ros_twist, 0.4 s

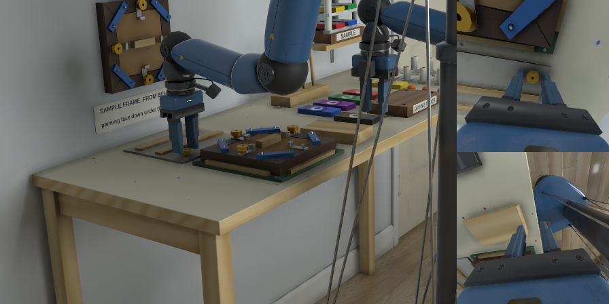R 240 -140 85, 0 0 -100, -99 -17 0, 32. L 489 229 32, -1 0 -100, -14 99 1, 38. Base. Camera -863 1221 500, 74 -61 -28, -65 -76 -6

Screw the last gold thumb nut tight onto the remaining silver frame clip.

right_twist: {linear: {x: 0.000, y: 0.000, z: 0.000}, angular: {x: 0.00, y: 0.00, z: 0.00}}
right_gripper: {position: 0.032}
left_twist: {linear: {x: 0.000, y: 0.000, z: -0.009}, angular: {x: 0.00, y: -0.01, z: 0.00}}
left_gripper: {position: 0.038}
cmd_vel: {linear: {x: 0.000, y: 0.000}, angular: {z: 0.000}}
